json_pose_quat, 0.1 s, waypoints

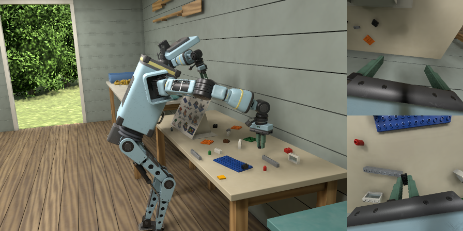R 539 -577 74, 1 0 -100, -50 87 -1, 15. L 475 293 326, 31 0 -95, 0 100 0, 110. Base. Camera -139 -2005 615, 15 96 -23, 99 -16 -4
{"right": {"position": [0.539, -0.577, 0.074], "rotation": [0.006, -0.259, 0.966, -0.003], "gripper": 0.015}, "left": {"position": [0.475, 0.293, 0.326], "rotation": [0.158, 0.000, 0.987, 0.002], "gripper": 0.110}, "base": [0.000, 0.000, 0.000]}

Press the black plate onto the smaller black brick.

{"right": {"position": [0.539, -0.576, 0.073], "rotation": [0.005, -0.263, 0.965, -0.003], "gripper": 0.000}, "left": {"position": [0.475, 0.293, 0.327], "rotation": [0.155, 0.000, 0.988, 0.002]}, "base": [-0.039, -0.038, -0.087]}
